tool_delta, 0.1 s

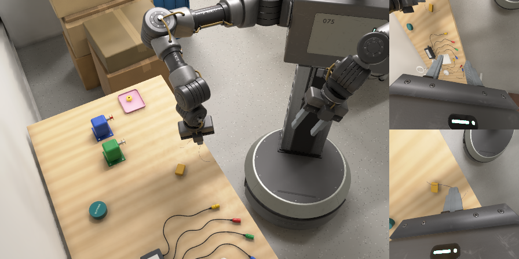R -25 1223 848, 10 99 14, 99 -12 13, 0. L 275 983 720, -41 91 -11, 91 39 -14, 51. Camera 1383, -3 81 59, 100 3 0

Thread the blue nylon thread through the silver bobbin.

R463536480496504513500 L497505539512495497496
